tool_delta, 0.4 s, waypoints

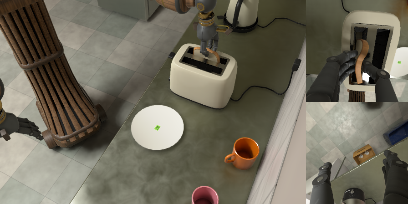R -494 895 512, 0 100 0, 85 0 53, 126, tips 0 -75 145, 23 74 147, 0 74 147, -23 74 147. L 174 936 937, 11 99 -6, -47 0 -88, 4, tips 0 12 145, 23 -7 146, 0 -9 147, -23 -9 146. Camera 1150, -4 80 59, 100 5 0

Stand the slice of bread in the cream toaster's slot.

R500500500 L500500500500500500531t500515500i500481500m500484500r500483500
